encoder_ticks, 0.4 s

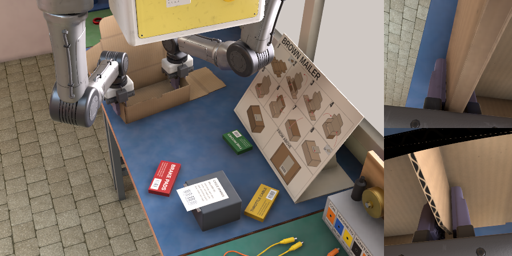R joints 6 0 -22 73 2 -79 11, 395 -110 887, 0 0 -100, 18 -98 0, 12. L joints -1 7 -31 84 6 -80 40, 333 112 889, 0 0 -100, 18 -98 0, 9. Torso joints 667. Base. Camera -941 334 1916, 71 -26 -66, -35 -94 0
2111,2051,1796,2883,2075,1153,2178,12,2036,2131,1697,3006,2113,1140,2506,9,667,0,0,2048

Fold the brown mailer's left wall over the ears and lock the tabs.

2117,2048,1796,2857,2075,1172,2178,0,2035,2132,1698,3008,2114,1139,2506,8,667,0,0,2048
